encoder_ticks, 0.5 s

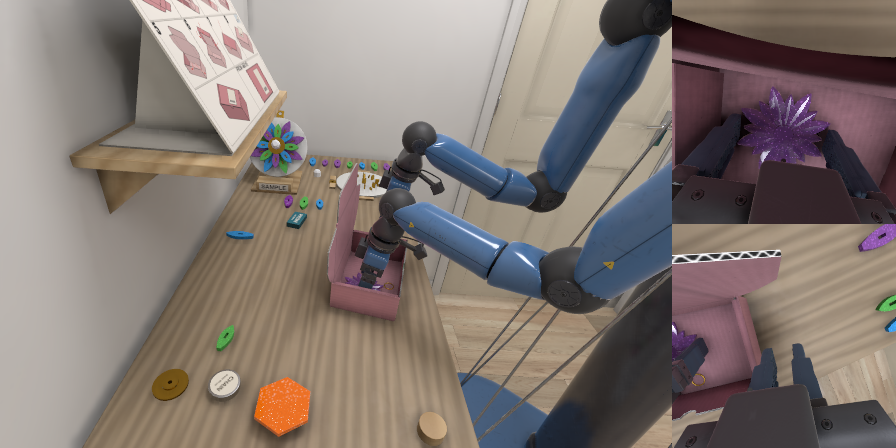R joints -6 0 114 -9 -104 6, 462 -210 116, 19 -14 -97, -7 -99 12, 21. L joints -34 13 80 -6 -83 30, 488 -30 17, 20 -1 -98, -6 -100 0, 94. Torso joints 717. Base. Camera 466 616 576, 13 -84 -53, -98 -20 7
1980,2046,3348,1943,870,2122,21,1664,2197,2959,1983,1100,2395,94,717,0,0,2048

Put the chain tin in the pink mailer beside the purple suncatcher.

1980,2046,3348,1944,870,2122,21,1665,2199,3072,1984,986,2384,94,717,0,0,2048
